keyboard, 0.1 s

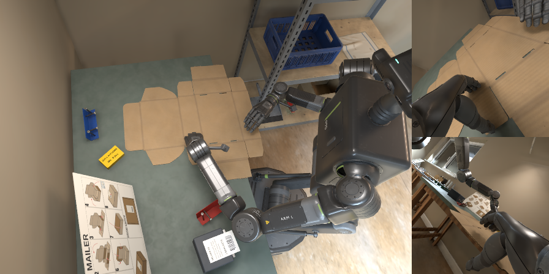R 328 1156 659, -46 71 -54, -46 -71 -54, 90, tips 15 -6 124, 21 99 125, 4 99 125, -12 100 122, -28 100 105. L 67 1139 526, 1 100 -7, 10 -7 -99, 90, tips 15 6 124, 21 -99 125, 4 -99 125, -12 -100 122, -28 -100 105. Base. Camera 1960, 8 88 46, 100 -9 0

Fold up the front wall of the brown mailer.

R> a2 s1 x1
